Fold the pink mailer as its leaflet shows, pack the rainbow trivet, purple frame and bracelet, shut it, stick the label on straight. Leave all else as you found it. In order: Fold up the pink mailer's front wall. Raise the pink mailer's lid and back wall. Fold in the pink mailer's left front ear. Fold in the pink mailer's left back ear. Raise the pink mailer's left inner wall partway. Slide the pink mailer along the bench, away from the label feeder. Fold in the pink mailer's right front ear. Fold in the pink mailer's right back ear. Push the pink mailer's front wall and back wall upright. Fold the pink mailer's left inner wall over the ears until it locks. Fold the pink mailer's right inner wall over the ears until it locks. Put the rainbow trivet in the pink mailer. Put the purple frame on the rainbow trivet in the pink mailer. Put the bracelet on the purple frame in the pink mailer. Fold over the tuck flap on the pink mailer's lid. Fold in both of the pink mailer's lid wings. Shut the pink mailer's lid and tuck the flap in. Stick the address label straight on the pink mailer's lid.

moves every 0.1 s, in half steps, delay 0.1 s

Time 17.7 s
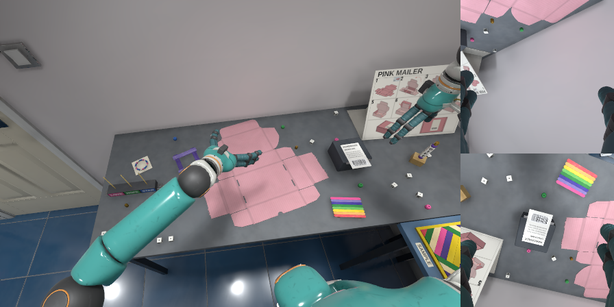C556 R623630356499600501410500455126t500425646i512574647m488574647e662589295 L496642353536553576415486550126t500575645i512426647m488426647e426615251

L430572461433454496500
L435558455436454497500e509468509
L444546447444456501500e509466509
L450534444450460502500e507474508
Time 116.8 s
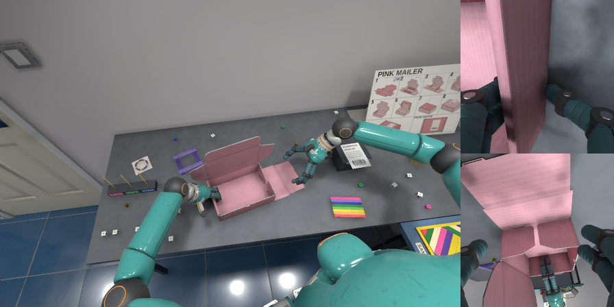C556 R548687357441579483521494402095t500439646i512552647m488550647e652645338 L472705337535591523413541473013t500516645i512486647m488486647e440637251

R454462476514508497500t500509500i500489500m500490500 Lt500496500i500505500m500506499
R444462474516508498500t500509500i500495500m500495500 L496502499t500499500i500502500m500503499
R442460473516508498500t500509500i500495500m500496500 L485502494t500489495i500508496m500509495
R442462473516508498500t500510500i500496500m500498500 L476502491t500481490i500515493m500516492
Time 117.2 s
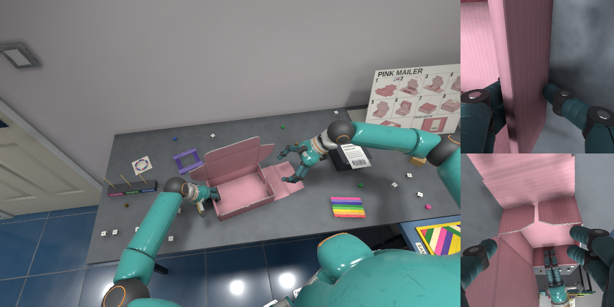C556 R536677351442582498514507401073t500451646i512542647m488540647e644639343 L471705337535591523413541473008t500514646i512489647m488489647e439637251

R439466474514508497500t500510500 L472500489t500476486i500519490m500520490
R438470478512506496500t500502500i500496500m500496500 L478500491t500477487
R437480491507504498500t500500499i500499500m500499500 L487500495t500478488
R438492500t500502500i500498500m500498500
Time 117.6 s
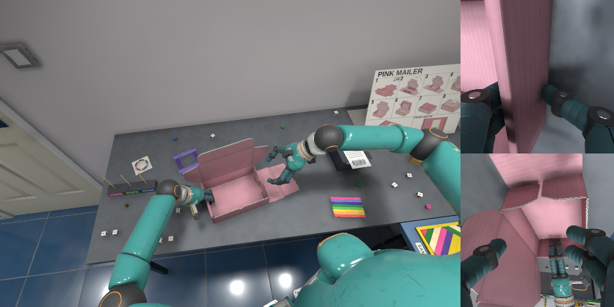C556 R525671347444583507510515402063t500458646i512538647m488537647e634636346 L467705335535591523413540473004t500511644i512490646m488490646e439636249

R438498506t500512499i500493499m500493499
R443502514t500504500i500501500m500501500
R459504529i500502500
R474506539502500501500
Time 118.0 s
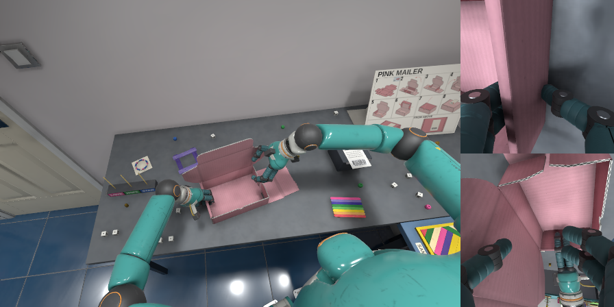C556 R512671349444583507509515402054t500464645i512535647m488534647e620636346 L466705335535591523413540473004t500512644i512490646m488490646e439636249

R483506545
R484508547
R481508549t500499500
R488506532
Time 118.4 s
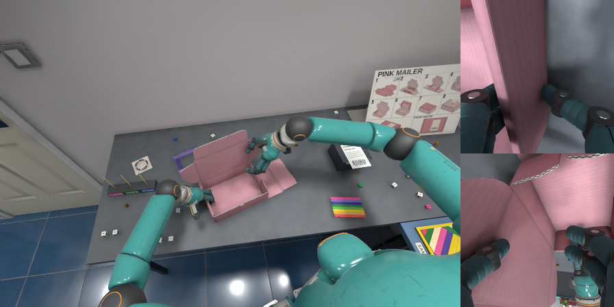C556 R507672359444583508509516402059t500462645i512538647m488537647e615635346 L467705335535591523413540472004t500511644i512489646m488491646e439636249

R509498488t500498500 L500502500500502500500
R529492447
R538492429
R545496440498500499500
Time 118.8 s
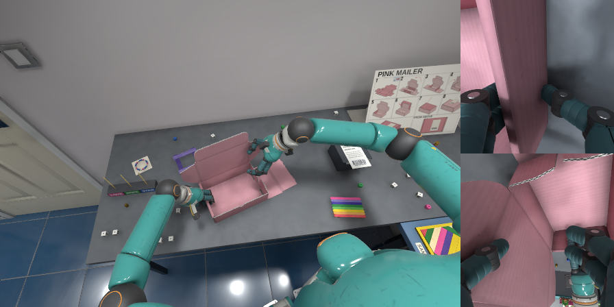C556 R510671354444582508509516402060t500461645i512538647m488537647e617635346 L466705335535591523413540473004t500511644i512489646m488491646e439636249

R561508474492500499500
R579518507487498499500t500501500
R588524528485498499500
R591524537484498498500
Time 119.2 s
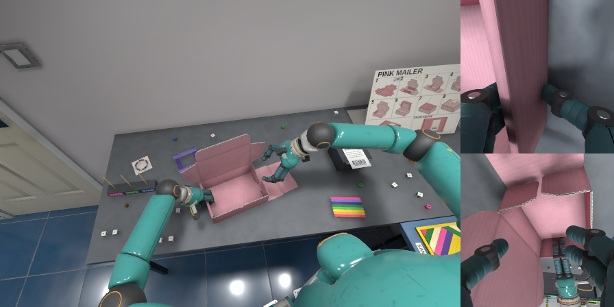C556 R525674350444583503510510401060t500461645i512538647m488537647e630637346 L466705335535591523413540473004t500511644i512489646m488491646e439636249

R592526540483498500500
R590526539483498500500
R590526539485498499500
R592526540485498499500
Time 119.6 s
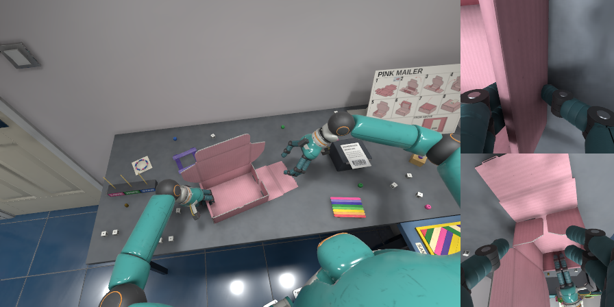C556 R547680360445583491511497401060t500461645i512538647m488537647e651639341 L466705335535591523413540473004t500511644i512489646m488491646e439636249

R593528538485498499500
R579522533487500499500
R544512519492500499500
R510504506
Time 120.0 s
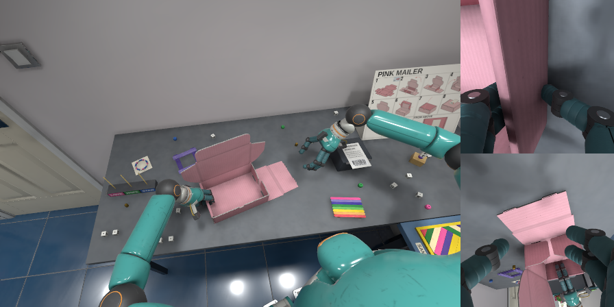C556 R563684367445582483512488401060t500461645i512538647m488537647e659639337 L467705335535591523412540473004t500511644i512489646m488491646e439636249

hold
hold
R494528500499498504500 L499500497502500494500t500478488i500521490m500520490
R489558500497494507500 L497500497504500489500t500477487i500521489
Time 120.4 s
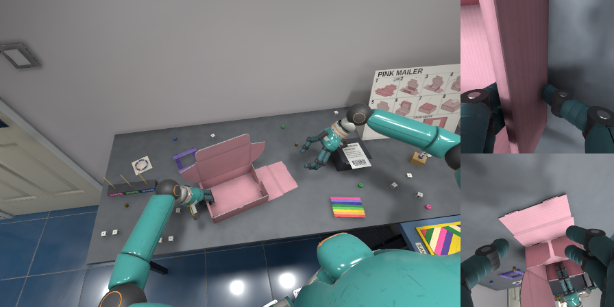C556 R562686367445581482513487402060t500461645i512538647m488537647e659641337 L467705335536590524413542473004t500511644i512489646m488491646e439637248

R485570499498494510500e486540492 L494500498506500485500t500476487m500521490
R485566501498494510500e484536492 L496498500506500485500
R485566501498494510500 L494500498506500485500
R484560498498494510500 L496500499507500488500
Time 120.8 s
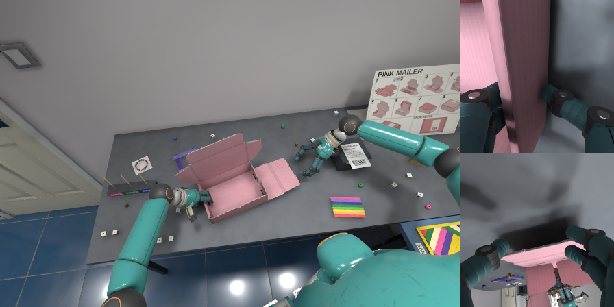C556 R559701367440577478518486403060t500461645i512538647m488537647e655650335 L466705335545585527418552475004t500511644i512490646m488490646e439639246

R481530495 L498502499503500493500
R477500493499498502500 L500498500501498498500t500482491i500516493m500516493
R481488495 L504498500496496511500t500494498i500506498m500506498
R489494496500500500500 L507502498490494526500t500501500i500499500m500499500e496470516
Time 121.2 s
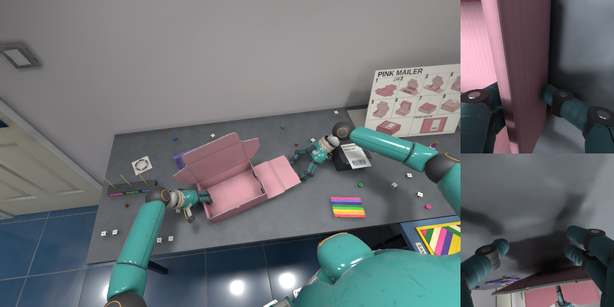C556 R554704365438575476521486403060t500461645i512538647m488537647e652653335 L465705335546584528419553475004t500512644i512490646m488490647e439640245

R496496499 L509500499485494533500t500502500i500498500m500498500
R498496499 L509502499484494535500t500502500i500496500m500496500
R496496499m500501500 L509506499484494535500t500503500i500495500m500496500
R494496498 L508510501485494533500t500507500i500493500m500492500
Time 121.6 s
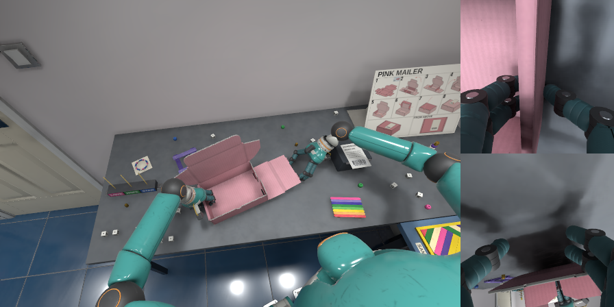C556 R554703365438575476521486403060t500461645i512538647m488537647e651653335 L467705334523595521410529467010t500515645i512487646m488488647e438634250

R493496497 L510512502485494533500t500509500
R491494496t500503500i500497500m500497500 L507514503486496535500t500508501
R486488492498504499500t500505500i500496500 L507516503488496530500t500502501i500495502
R480480490494506498500t500511499i500491499m500491499 L504520501489498522500t500498500m500498500
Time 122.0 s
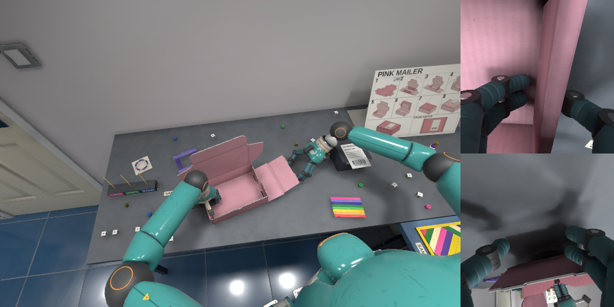C556 R551701364438575476520486403056t500463645i512536647m488536647e650652336 L468707335496599511408501461023t500524645i512485644m488482646e443632261

R477472487490512498500t500517497i500487498m500487498 Lt500497500i500492504
R474468484484518496500t500503500i500497500m500496500 Li500490504m500496501
R477474482479524494500t500501500i500499500m500499500 L497518497499498502500i500489505m500495502
R480480484477526493500t500494502i500503501m500503501 Li500488505
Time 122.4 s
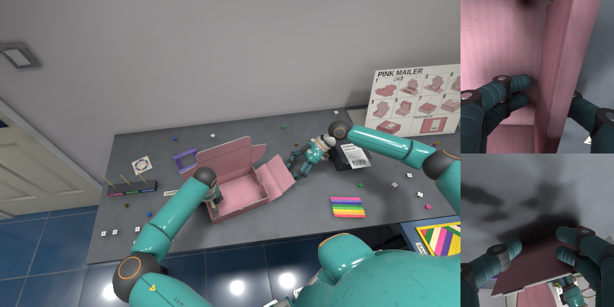C556 R547696360437574476510477403037t500474644i512528646m488528646e649651337 L469707335492599508408496461020t500521645i512486644m488483645e444632263

R484484485477528493500e500488506 Li500487506m500494502
R484486487477528493500t500503501i500497501m500497501 L496518499i500485506
R483486489477530493500t500505500i500495500m500496500 Li500484506
R480488490476530495500m500495500 Li500483506m500494502
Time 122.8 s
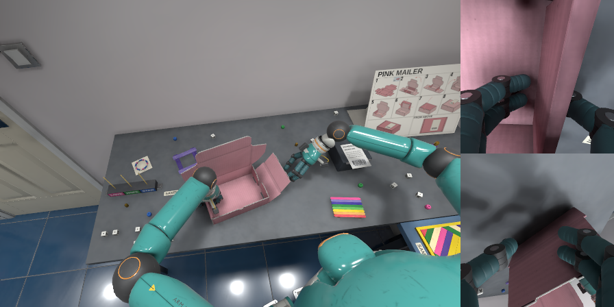C556 R544692356436573476485458410038t500473646i512528647m488527647e649649338 L468707335491599508408495460020t500521645i512485644m488482646e444632263

R479488492476530495500t500503499i500498499m500498499 Li500482506m500493502
R479490494478530496500t500507498i500495499m500495499 Li500481507
R478490496479530494500t500501500i500499500m500499500 Li500481507m500493502
R477490498478532496500t500503501i500497501m500497501 Li500480507
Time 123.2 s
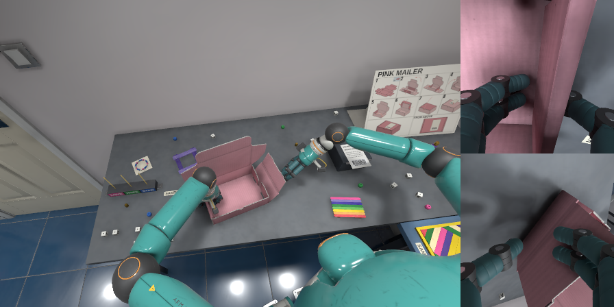C556 R540690355434572479464445424028t500478644i512523646m488522646e648649338 L468707335491599508408495460022t500521645i512484645m488479646e444632263

R471490497477530498500t500502501i500496501m500497501 Li500479507m500495502
R467492498476530501500 Li500478506
R463492501476530501500t500503499i500498499 Li500477506
R461496502476528501500t500507498i500495499m500495499 Li500476506m500497501
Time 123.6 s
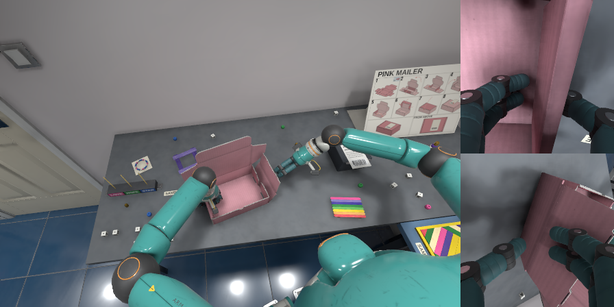C556 R533688354430569482449434445023t500480645i512520647m488519647e645650339 L468707335492599508408495460023t500521645i512484645m488478647e444632263

R452500503478524502500t500500501i500499500m500500501
R446504501481518499500t500499500m500501500e458502508 Li500475506m500498501
R450506496491510496500t500497501 Li500474506
R460508493499504491500t500498500 Li500473506
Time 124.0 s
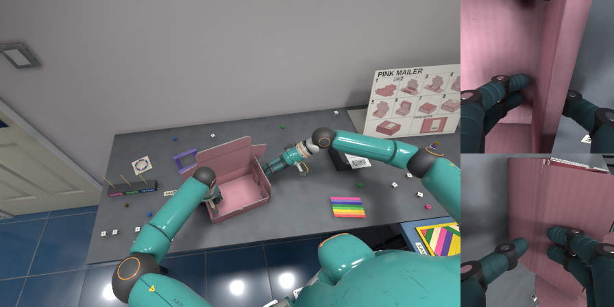C556 R523688353428567482442428462020t500481645i512518646m488518647e636651340 L468707335491599508408495460023t500521645i512483646m488478647e444632263

R471514491506504485500 Lm500499500
R477516493508504479500 Li500472505
R484516496506502485500i500504502 Li500471505m500501500
R492510499503502493500
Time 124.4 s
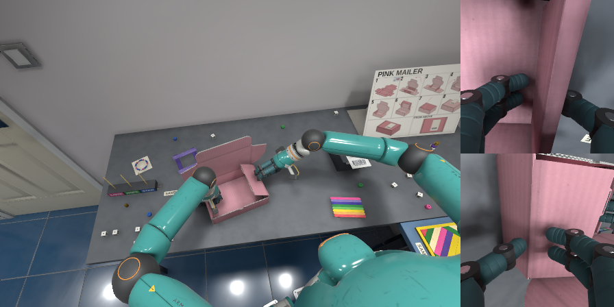C556 R519690351435575486435435460021t500480645i512516645m488519646e631648342 L468707335491599508408495460023t500521645i512483646m488478647e444632263

Ri500505502 Li500470505
Ri500505502 Li500469505m500502500
hold
R493508502504502491500i500506503 Li500468505m500503499
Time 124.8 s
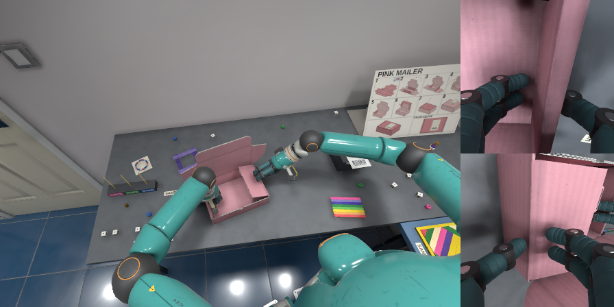C556 R518690351436576487433437461021t500480645i512517645m488519646e629647342 L468707335491599508408495460023t500521645i512483646m488478647e444632263

R489512500507504477500 Li500468505
R487514499508506469500i500506503 Li500468505
R487516499509506467500 Li500467505
R489516500509506467500
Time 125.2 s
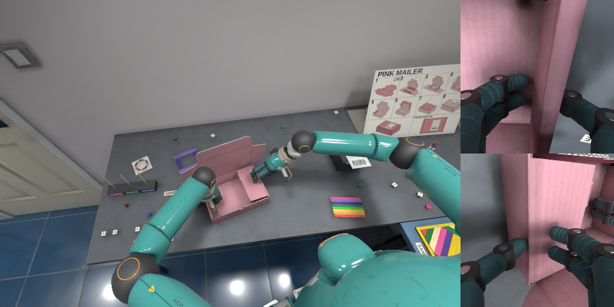C556 R517693351451587494421453461024t500480645i512522648m488519646e620642344 L468707335491599508408495460023t500521645i512482646m488480646e444632263

R491516501510506468500i500501500
R491518501512506470500i500499499
R493522502512504470500t500501500i500498499 Li500467504
R496526500511504472500i500496499 Li500466504
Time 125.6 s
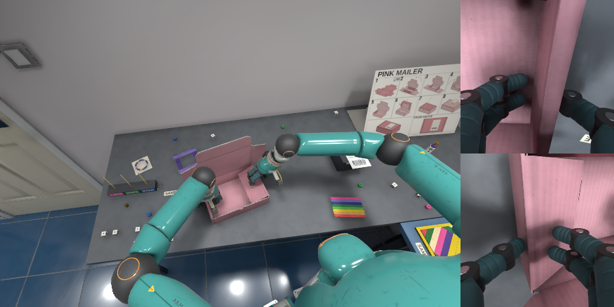C556 R515696351472596503411475461026t500479646i512523648m488519646e607637344 L468707335491599508408495460023t500521645i512482646m488480646e444632263

R496530500510504474500m500499500
R497532501509502478500t500505498i500494498m500496499
R497532503506502483500t500506498m500495499
R499528504505502487500t500507498m500495499
